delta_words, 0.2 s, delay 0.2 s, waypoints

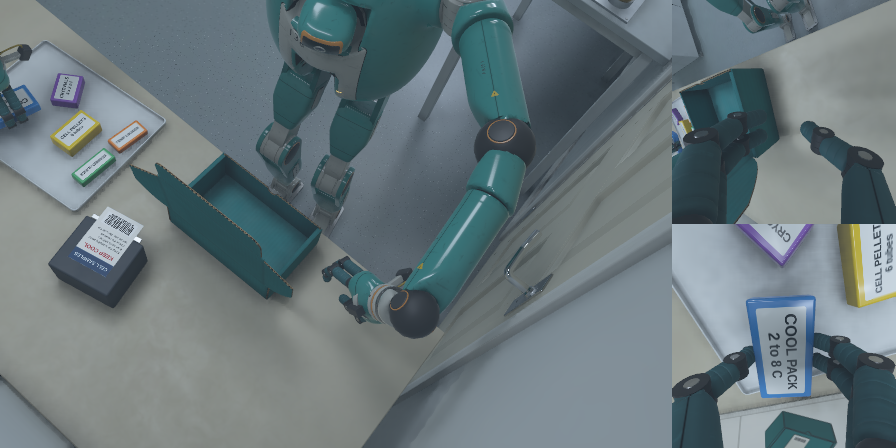R -469 1052 698, -1 100 -1, 65 0 -76, 52, tips 0 -35 145, 12 34 147, -12 34 147. L 177 1006 353, -31 84 44, 48 54 -69, 34, tips 0 26 146, 12 -25 146, -12 -25 147. Base. Camera 1963, 15 89 42, 99 -17 0

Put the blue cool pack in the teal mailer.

R right 50 up 57 near 14 tipaway 0 close 15t500525493i500480496m500480496 L right 0 tipaway 0 open 1t500500499i500500501m500500500 B500500500
